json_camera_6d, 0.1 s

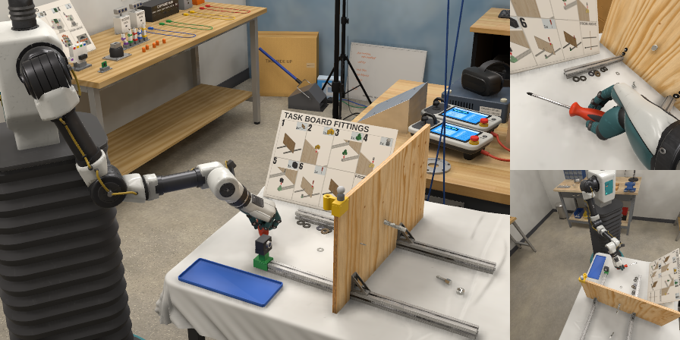R 23 161 2074, 2 70 71, 100 -4 0, 20, tips 15 30 124, 25 63 126, 8 66 125, -10 41 57, -22 41 52. Base. Camera 1853, -3 -90 -44
{"arm": {"position": [0.023, 0.161, 2.074], "rotation": [-0.025, -0.711, 0.703, 0.999, -0.035, 0.000], "gripper": 0.020, "thumb": [0.015, 0.030, 0.124], "index": [0.025, 0.063, 0.126], "middle": [0.008, 0.066, 0.125], "ring": [-0.010, 0.041, 0.057], "little": [-0.022, 0.041, 0.052]}, "base": [0.000, 0.000, 0.000]}

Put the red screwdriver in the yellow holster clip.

{"arm": {"position": [0.022, 0.134, 2.061], "rotation": [-0.026, -0.712, 0.702, 0.999, -0.035, 0.002], "gripper": 0.005, "thumb": [0.021, 0.070, 0.104], "index": [0.021, 0.040, 0.116], "middle": [0.006, 0.046, 0.116], "ring": [-0.011, 0.042, 0.057], "little": [-0.021, 0.041, 0.052]}, "base": [0.000, 0.000, 0.000]}
